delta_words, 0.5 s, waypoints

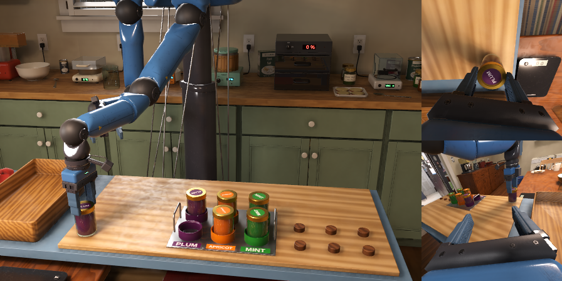R -378 547 1495, 36 17 -92, -93 0 -36, 86. L -377 626 1137, -1 100 0, -38 0 -93, 59. Base. Camera 731, -1 36 93, 100 2 0

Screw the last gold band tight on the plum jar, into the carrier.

R right 0 L right 1 down 3 tipnear 1 cw 49 close 10 B500500500
